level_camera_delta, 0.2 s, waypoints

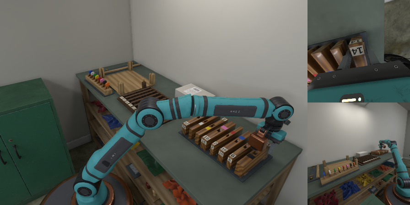R 529 689 719, 0 100 0, 58 0 -82, 44. Base. Camera 1610, 0 51 86, 100 1 0

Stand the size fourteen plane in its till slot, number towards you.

R500500500500500500460 B500500500
